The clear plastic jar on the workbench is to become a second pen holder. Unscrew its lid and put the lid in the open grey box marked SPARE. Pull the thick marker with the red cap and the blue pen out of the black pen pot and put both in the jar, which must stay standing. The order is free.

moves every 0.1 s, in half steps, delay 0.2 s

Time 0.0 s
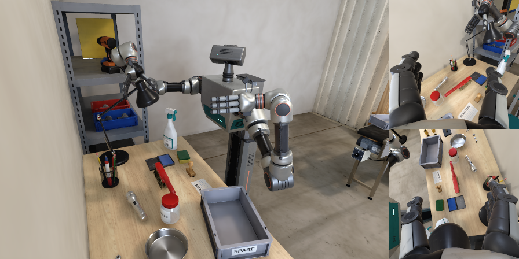C525 R438582525531575442405518473126t500425645i523574647m500574647r477574647e435601610 L527575467404516522525523594126t500576645i523426647m500426647r477426647e595648444

hold
R500496500 L500496500
R500488500e500488500 L500488500e500488500
R500476500e500476500 L500478500e500478502
R500466500e500466500 L500466500e500466502
R500458500e500458500 L500456502e500456498
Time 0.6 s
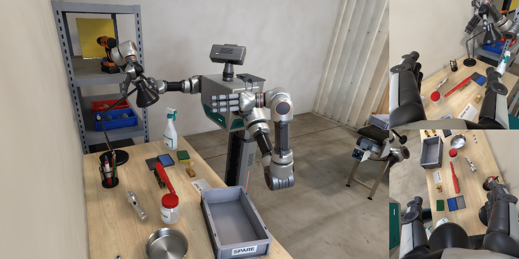C525 R438578525531575442405518473126t500425645i523574647m500574647r477574647e435598610 L527571467404516522525523594126t500576645i523426647m500426647r477426647e595645444

R500448500e500450498 L500448502e503446494
R500448500e500450498 L500450500e503448494
R502458500e500458500 L502460498e500460500
R502464500e500464502 L500462498e500464502
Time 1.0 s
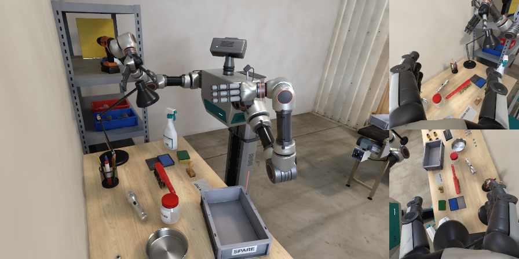C525 R438568525531575442405518473126t500425645i523574647m500574647r477574647e435588610 L527561467404516522525523594126t500576645i523426647m500426647r477426647e595634443

R500462500e500462500 L500460500e500460502
R498458500e500458500 L500458500e498460500
R500458500e500458500 L500458500e498460500
R500458500e500458500 L500458500e500458500
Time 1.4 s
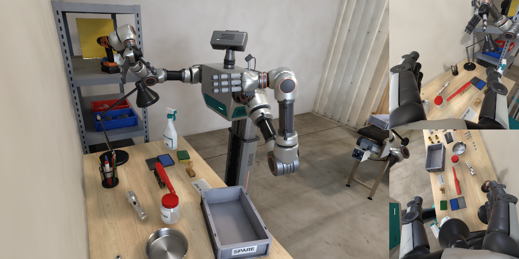C525 R438558525531575442405518473126t500425645i523574647m500574647r477574647e435579610 L527551467404516522525523594126t500576645i523426647m500426647r477426647e595625444

R500460500e500460500 L500460500e500460500
R500460500e500460500 L500462500e500462500
R500462500e500462500 L500462500e500462500
R500464500e500464500 L500462500e500464502
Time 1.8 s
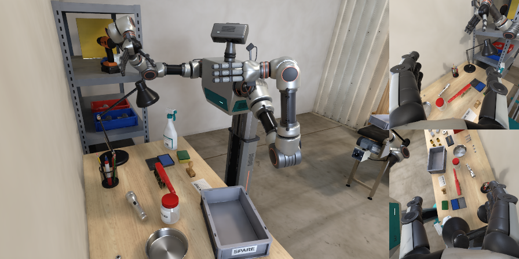C525 R438550525531575442405518473126t500425645i523574647m500574647r477574647e435570610 L527544467404516522525523594126t500576645i523426647m500426647r477426647e595616443

R500460500e500460500 L500458500e500460500
R500458500e500458500 L500460500e500460500
R500462500e500462502 L500464500e500464502
R500470500e500468502 L500470500e497470506
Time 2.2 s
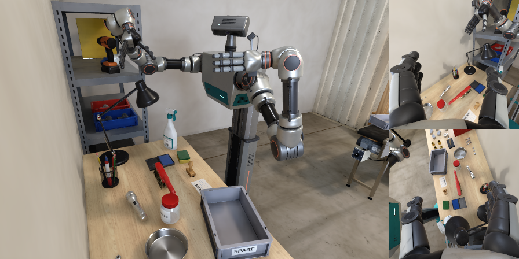C525 R438542525531575442405518473126t500425645i523574647m500574647r477574647e435561610 L527535467404516522525523594126t500576645i523426647m500426647r477426647e595607444

R500478500e500478502 L500478500e497480506
Le497490504
hold
hold
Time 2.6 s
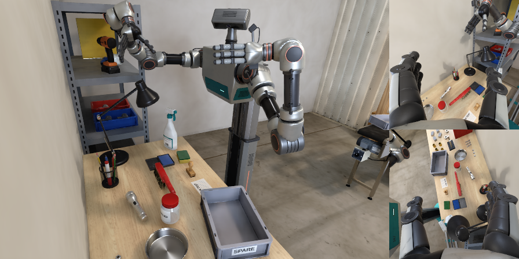C525 R438537525531575442405518473126t500425645i523574647m500574647r477574647e435556610 L527530467404516522525523594126t500576645i523426647m500426647r477426647e594603445

hold
hold
hold
B500504500
B500511500
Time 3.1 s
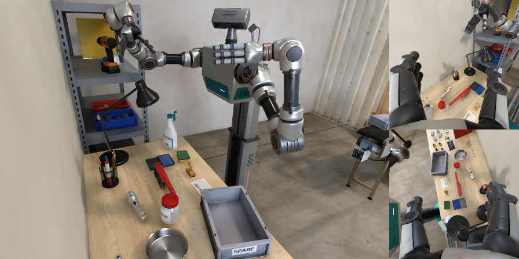C525 R438537525531575442405518473126t500425645i523574647m500574647r477574647e435556610 L527530467404516522525523594126t500576645i523426647m500426647r477426647e594603445

B500521500
B500530500
B500538500
B500545499
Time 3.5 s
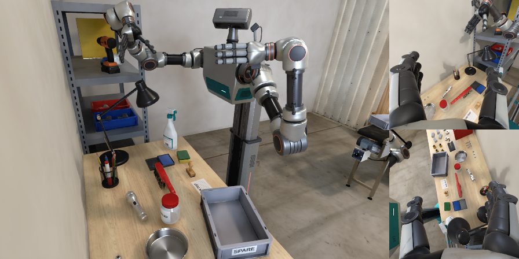C525 R441537518531575442405518473126t500425645i523574647m500574647r477574647e438556603 L530530461404516521525523594126t500576645i523426647m500426647r477426647e598603437

B500551499
B500556500
B500561500
B500565499
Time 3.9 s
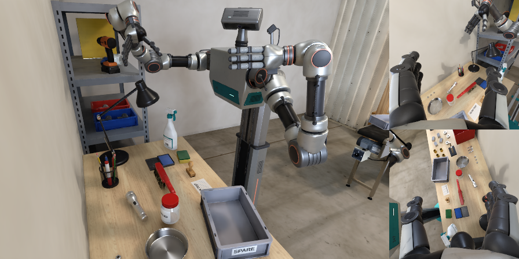C525 R452537495531575442405518473126t500425645i523574647m500574647r477574647e448556583 L541530437404516522525523594126t500576645i523426647m500426647r477426647e607603417

B501568499
B500569500
B499569500
B500567499
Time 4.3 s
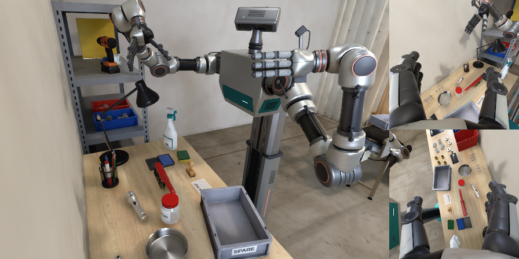C525 R465537467531575442405518473126t500425645i523574647m500574647r477574647e460556557 L554530409404516522525522594126t500576645i523426647m500426647r477426647e619603390

L499498504 B501565499
B500562500
B499558500
B500552499
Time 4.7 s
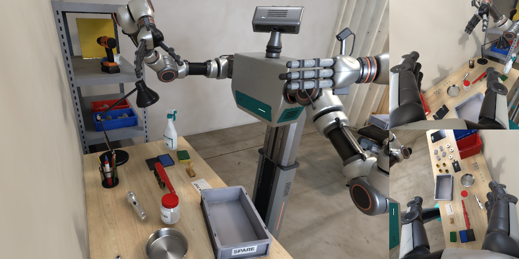C525 R476537445531575442405518474126t500425645i523574647m500574647r477574647e472556530 L564530386404516522525522594126t500576645i523426647m500426647r477426647e632603364

B500546499
B500539500
B500531500
B500523500
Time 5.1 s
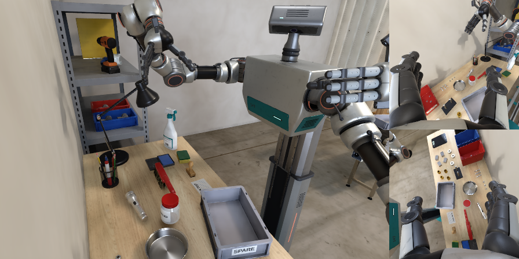C525 R485537425530576442405518474126t500425645i523574647m500574647r477574647e481556512 L574530367404515522525522594126t500576645i523426647m500426647r477426647e640603345

B500514500
B500506500
hold
hold
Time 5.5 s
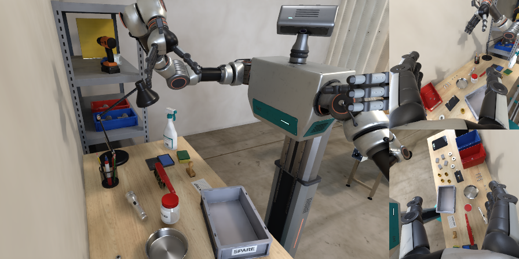C525 R488537419530576442405518474126t500425645i523574647m500574647r477574647e484556505 L576530361404515522525522594126t500576645i523426647m500426647r477426647e643603339

hold
hold
hold
hold
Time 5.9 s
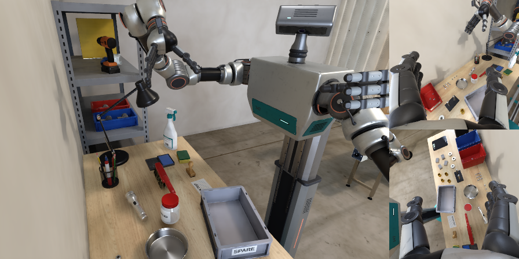C525 R487537420530575442405518474126t500425645i523574647m500574647r477574647e484556506 L576530362404516522525523594126t500576645i523426647m500426647r477426647e643603339

hold
hold
R499514508498502500500t500502500i500498500m500498500r500498500e493510519 L486512510499504496500t500497500i500503500m500503500r500503500
R500528510496504501500t500508500i500492500m500492500r500492500e488524535 L473528518496510489500t500491500i500509500m500509500r500509500
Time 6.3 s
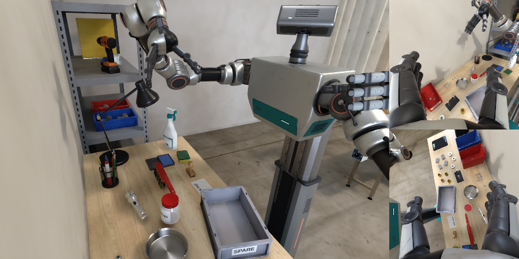C525 R487537420530575442405518474126t500425645i523574647m500574647r477574647e484556505 L576530361404516522525523594126t500576645i523426647m500426647r477426647e643603339

R502540512493506503500t500512500i500488500m500488500r500488500e488538539 L455546529493516481500t500488500i500512500m500512500r500512500
R501546516491508503500t500511500i500489500m500489500r500489500 L439560539492520476500t500490500i500511500m500511500r500511500
R502558523492510501500t500503501i500501500m500501500r500501500 L428570545490522472500t500492500i500511500m500511500r500511500
R502570527489510502500t500507502i500498501m500498501r500498501 L423576549487524470500t500493500i500511500m500511500r500511500
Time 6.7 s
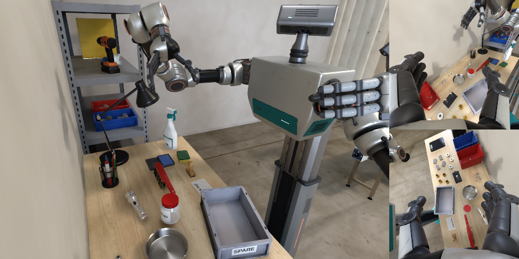C525 R488545422526573437404515478108t500436646i523562647m500562647r477562647e482564514 L567540368410529532539523589108t500564645i523438647m500438647r477438647e643602338

R504578527488512502500t500499499i500497499m500497499r500497499 L423578551486526472500t500494500i500504500m500504500r500504500
R504580529488512502500t500501498i500497499m500497499r500497499 L423578551486526472500t500493500i500504500m500504500r500504500
R504580529487512504500t500501498i500498499m500498499r500498499 L430574546486522473500t500499500i500501500m500501500r500501500
R506582529487512504500t500507501i500497501m500497501r500497501e522584564 L437566541485520477500t500495501i500506500m500506500r500506500e447458475
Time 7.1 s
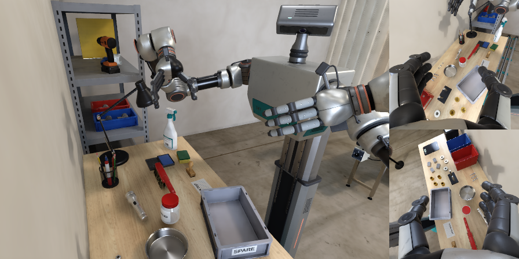C525 R489563429517567428401510486104t500438645i523560647m500560647r477560647e482582527 L548560381428554544562520576091t500557646i523447647m500447647r477447647e643591333

R506580529488512502500t500500499i500499500m500499500r500499500e528582563 L448556534486518484500t500499499i500501500m500501500r500501500
R504580529488512502500t500503500i500498500m500498500r500498500e534576566 L453548529488514486500t500497500i500501500m500501500r500501500
R504582529487512504500t500499499i500501499m500501499r500501499e540572569 L448556532486516484500t500489499i500505500m500505500r500505500
R506582529487514504500i500501500m500501500r500501500 L437568541483520481500t500499500i500500499m500500499r500500499
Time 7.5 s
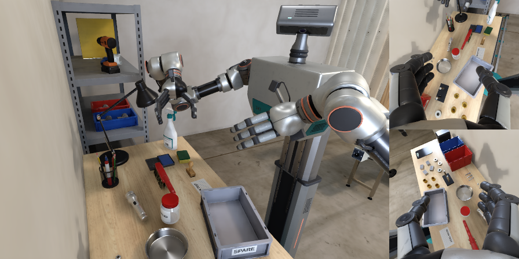C525 R489579434509561421400507494100t500440645i523558647m500558647r477558647e488599541 L539571388441566546573518566087t500555646i523450647m500450647r477450647e629586330

R506582529488514502500 L430576548481522479500t500500499i500498500m500498500r500498500
R504582529488512502500t500499500i500501500m500501500r500501500 L428580547479522480500
R504582529487512504500 L435574542478520482500
R506580529487512504500 L447562538482516485500
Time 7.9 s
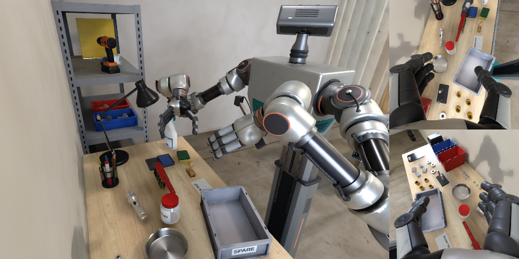C525 R490599441498552415400504505101t500440645i523559647m500559647r477559647e500614557 L523590399462581544586514549085t500552645i523449647m500449647r477449647e604591335

R508580528489514504500e571548564 L457554532483514489500
R508580528487514504500e576544559 L459554530483514491500
R506582527487512504500 L448564534481516489500
R504582527487514504500 L435578542478520486500
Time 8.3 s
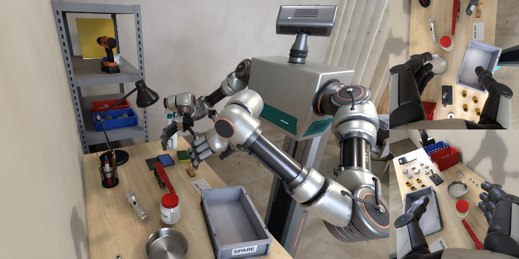C525 R491615446489545411401501514102t500439645i523559647m500559647r477559647e515624571 L514601405473589538592512538086t500552645i523449647m500449647r477449647e588592342

R502584529488514502500 L429586550474522486500
R504582529488512502500 L429588552472522487500
R506580529487512504500 L431588550473522490500
R506574525489512504500 L434588548473522490500
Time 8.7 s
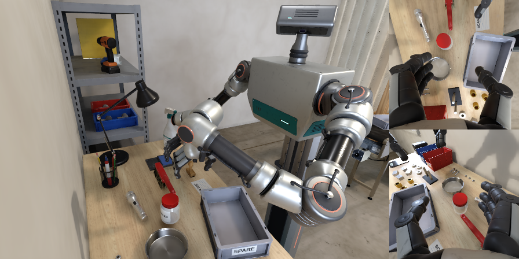C525 R492632452479536409403501523102t500439645i523559647m500559647r477559647e531629582 L500620415488596524598507520086t500552645i523449647m500449647r477449647e569593355

R505562519489512502500 L436586547473520492500e430500584
R503552517491510503500 L441578541477518494500e440504584
R502542514494506501500 L455560531483514495500e455498566
R502534512496506501500 L468540521488510498500e470496546
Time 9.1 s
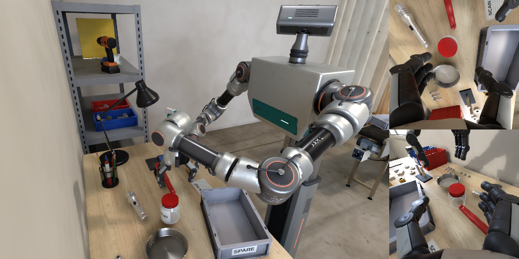C525 R493648458470528409405500531102t500439645i523559647m500559647r477559647e539629588 L485640426500600504600500502086t500553645i523449647m500449647r477449647e553592373

R501520506 L484518512494506501500
hold
L502500498
hold
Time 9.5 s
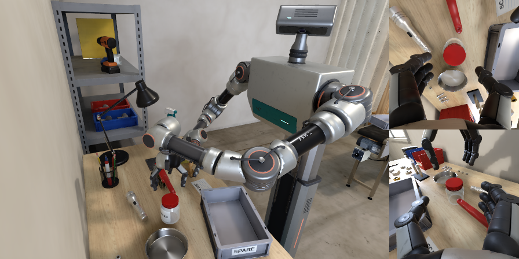C525 R493651459468526409406500533102t500439645i523559647m500559647r477559647e538627590 L482644428500600500600500499086t500553645i523449647m500449647r477449647e549592380

L500502500
L498514500
L500528500
L500546500
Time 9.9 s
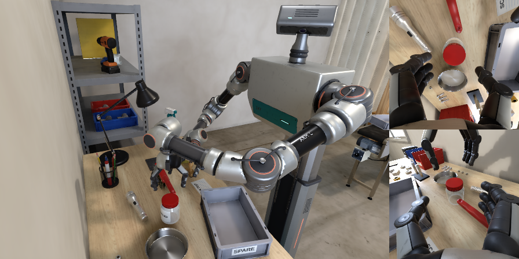C525 R493651459468526409406500533102t500439645i523559647m500559647r477559647e538627590 L482646428500600500600500499086t500553645i523449647m500449647r477449647e550592380

L500558498
L500556498
L500548500
L500538502
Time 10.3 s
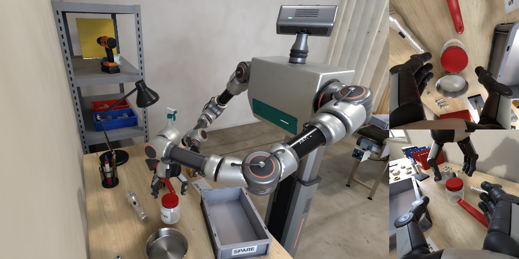C525 R493651459468526409406500533102t500439645i523559647m500559647r477559647e538627590 L482656428500600500600500499086t500553645i523449647m500449647r477449647e551597381

L500528500
L500514500
L500504500
hold
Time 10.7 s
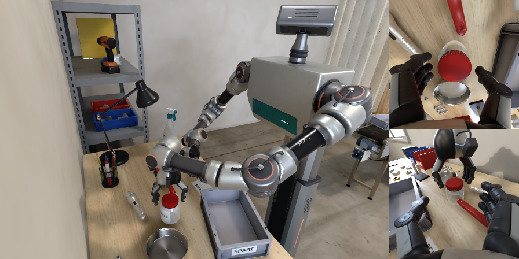C525 R493651459468526409406500533102t500439645i523559647m500559647r477559647e538627590 L482663428500600500600500499086t500553645i523449647m500449647r477449647e552599382

L500500500
Lt500496500i500502500m500502500r500502500
L500500502t500491500i500508500m500508500r500508500
Lt500488500i500511500m500511500r500511500
L502500502i500511500m500511500r500511500
Lt500494500i500512500m500512500r500512500
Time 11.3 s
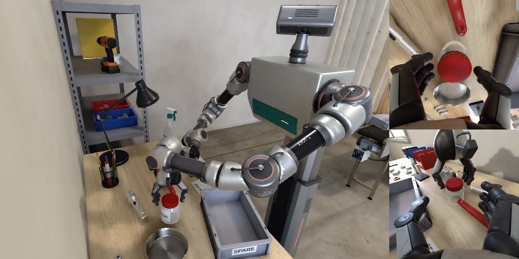C525 R493651459468526409406500533102t500439645i523559647m500559647r477559647e538627590 L482663428500600500600500499073t500546645i523455647m500455647r477455647e552599382

L500500500t500496500i500512500m500512500r500512500
Lt500501500i500503500m500500499r500503500
Lt500494499m500501499
Lt500488499i500500499m500503499r500499499
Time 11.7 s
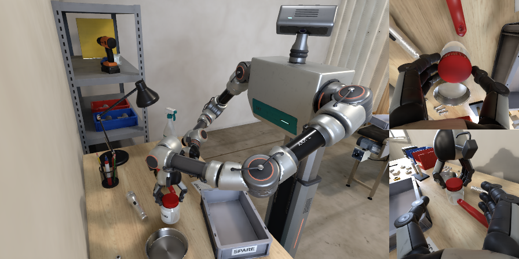C525 R493651459468526409406500533102t500439645i523559647m500559647r477559647e538627590 L482663428500600500600500499063t500543645i523467647m500462647r477467647e552599382

Lt500486498i500503499m500507499r500503499
Li500503499m500509499
Lt500487498i500506499m500513499r500508499
hold
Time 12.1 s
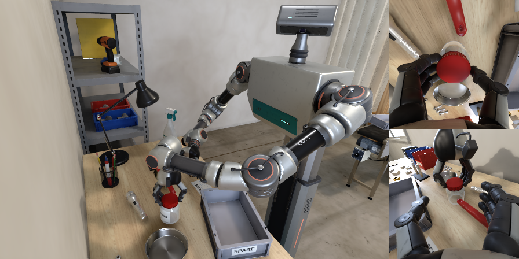C525 R493651459468526409406500533102t500439645i523559647m500559647r477559647e538627590 L482663428500600500600500499061t500539645i523467646m500460647r477466646e552599382

hold
L500486500t500487498
L500470500
L500450500e495486493
R500500498 L500436500
R496502485 L500432500
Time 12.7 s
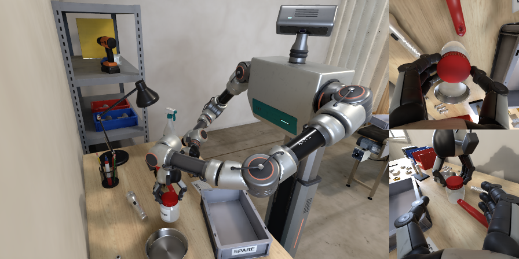C525 R493651459468526409406500533102t500439645i523559647m500559647r477559647e538627590 L482658428500600500600500499061t500539645i523467646m500460647r477466647e551597381

R489506470 L500432500
R481510451 L500446498
R478514434 L500464498
R475512429500500500500 L500482498
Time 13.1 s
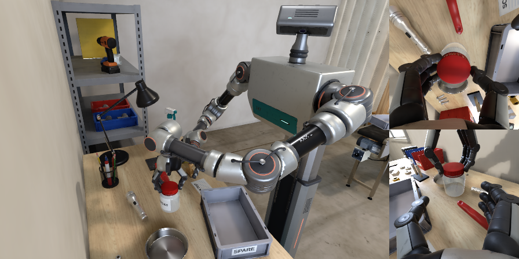C525 R491652454468526409406500533102t500439645i523559647m500559647r477559647e538632583 L482644428499600500600501499061t500539645i523468646m500460647r477466647e549591379

R476508431
R479506438
R480504444 L500500502
R483502455
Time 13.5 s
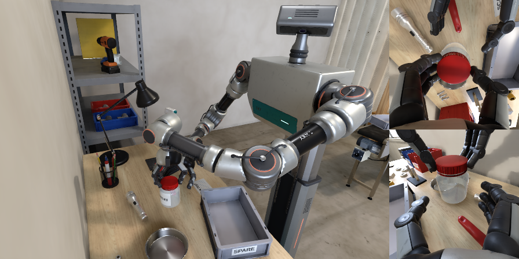C525 R486654439468526409406500533102t500439645i523559647m500559647r477559647e534638568 L482640428500600500600500499061t500539645i523468646m500460647r477466647e549590379

R489502466
R495502481
hold
R500498502
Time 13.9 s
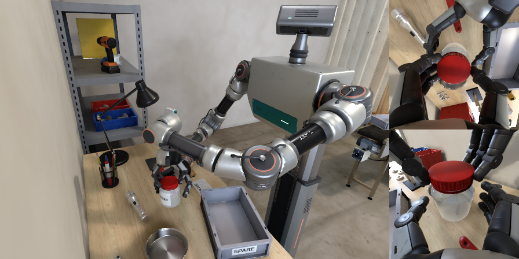C525 R483655430468526409406500533102t500439645i523559647m500559647r477559647e533640560 L482640428500600500600500499061t500539645i523468646m500460647r477466647e549590379

hold
hold
hold
Rt500506500i500494500m500494500r500494500 Lt500480496i500506499m500516498r500510498
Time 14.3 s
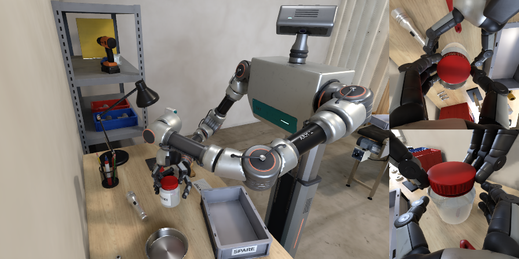C525 R483655429468526409406500533102t500439645i523559647m500559647r477559647e533640560 L482640428500600500600500499061t500539645i523468646m500460647r477466646e549590379

Rt500512500i500489500m500489500r500489500 Lt500477495i500508499m500518497r500512498
Rt500512500i500488500m500488500r500488500
Ri500488500m500488500r500488500 Lt500477495
Rt500505500i500488500m500488500r500488500
Rt500504500i500488500m500488500r500488500
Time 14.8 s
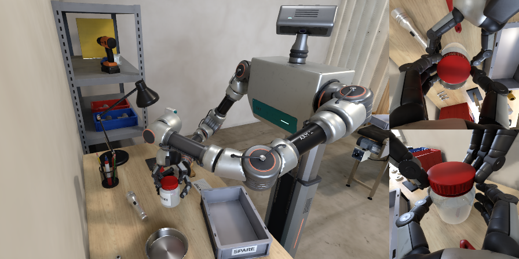C525 R483655430468526409406500533079t500450645i523546647m500546647r477546647e533640560 L482640428500600500600500499061t500539644i523469646m500461647r477467646e549590379

Rt500496500i500501500m500501500r500495500
Rt500505500i500497500m500498500r500498500
Rt500516499i500493499m500494499r500495499
Rt500524498i500488499m500488499r500491499
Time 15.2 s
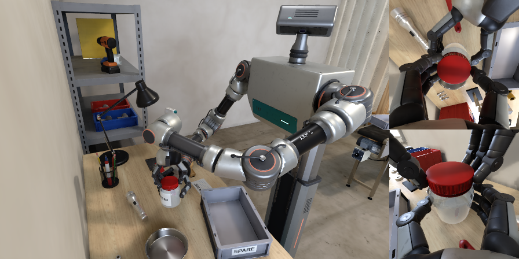C525 R483655430468526409406500533073t500451645i523542647m500542647r477541647e533640560 L482640428500600500600500499061t500539644i523469646m500461647r477467646e549590379

Rr500489499
Rt500524497i500484498m500484498r500485498
L500500500500492500500
L500500500500480500500
Rm500485498 L500500500500462500500
L498500500500446500500e505514505
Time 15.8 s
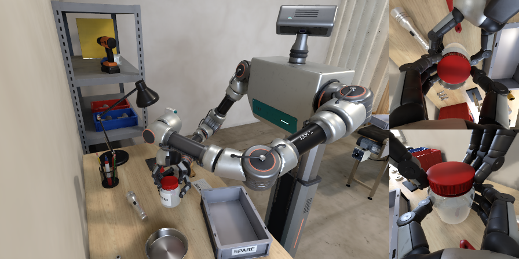C525 R483655429468526409406500533071t500452645i523542647m500541647r477540647e532639560 L482640428500600500600500505060t500539644i523470646m500461647r477466647e549590379

Re515508494 L498500500500430500500
L500500500500414500500
L502500500500402502500
L502500500500394500500
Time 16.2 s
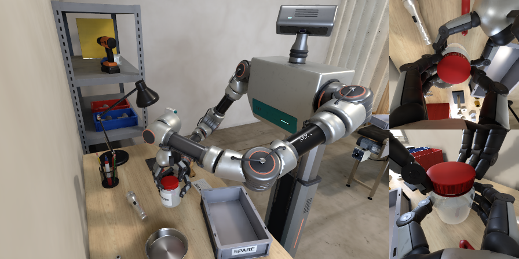C525 R483654430470526408405500531071t500452644i523542647m500541647r477540647e531639560 L482640428500600500590499544060t500539644i523470646m500461647r477466647e549593380

L502500502500392500500
L500500502500392500500e499506506
L500498502500392500500
L502498502502390500500e498498500
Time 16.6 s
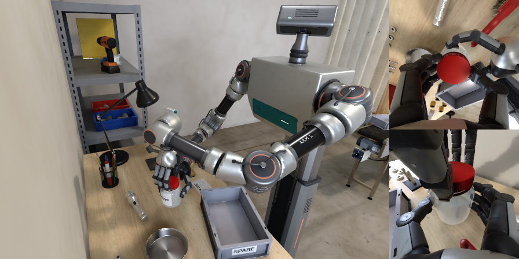C525 R483655430468526409406500533071t500452644i523541647m500541646r477540646e533640560 L482640428500600499522501598061t500539645i523469646m500461647r477466646e550595381

L501498504502390500500
L501498504502392500500e500500500
L501498504504392501500
L499498504504392503500e502504498
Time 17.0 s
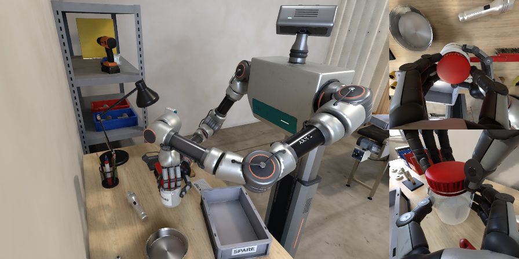C525 R483655430468526409406499533071t500452644i523541647m500540646r477540646e533640560 L482640428500600498442502582061t500539645i523469646m500460646r477466646e550595382

L499500504504392503500e501498496
L499498504504392503500
L499498504502404502500e503500496
L499500504501426504500
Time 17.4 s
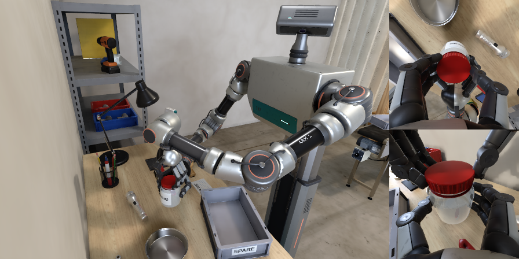C525 R483655430468526409406499533071t500452644i523541646m500540646r477540646e533640560 L482640428501600499401501513061t500539645i523469646m500461646r477466647e550595382

L498500502501452504500
hold
L498500502502496502500
hold
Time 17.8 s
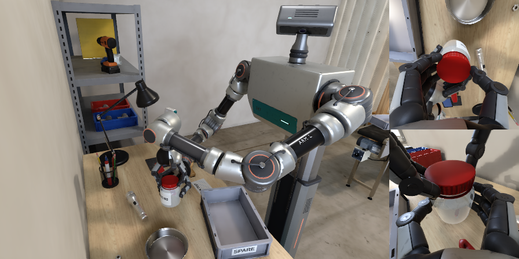C525 R483655430468526409406499533071t500452644i523541646m500541646r477540646e533640560 L483640428501600499403501475060t500539645i523469646m500461646r477466647e550595382

hold
Rt500522499i500490500m500488500r500490500
Rt500508503i500503502m500499502r500504502
Rt500491505i500532500m500516504r500532500
Rt500476501i500549490m500524501r500548491
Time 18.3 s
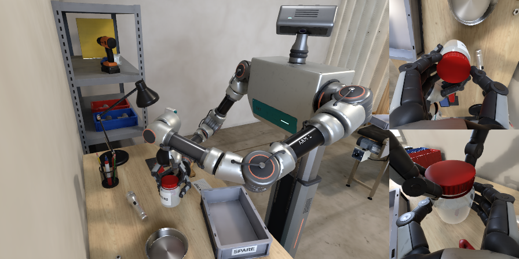C525 R483655430468526409406499533072t500453645i523543647m500542647r477542648e533640560 L482640428501600499403501474060t500539645i523469646m500461646r477467647e550595382

Rt500472498i500544486m500526498r500546485
Rt500482497i500526487m500518496r500527487
Rt500491498i500516489r500516489
Rt500495498m500504499r500511492
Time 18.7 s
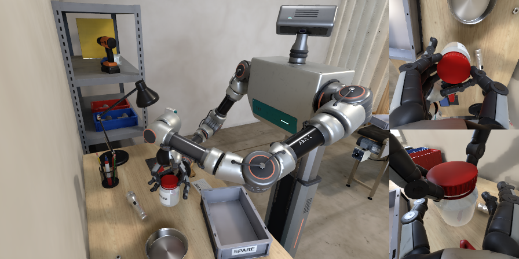C525 R483655430468526409406500533125t500428646i523594636m500571647r477594636e533640559 L482640428500600500403500475060t500539645i523469646m500461646r477467647e550595382

Ri500506495
R501500504t500504499m500494500
R504498515t500510499m500488500
R510496528t500511500m500488500
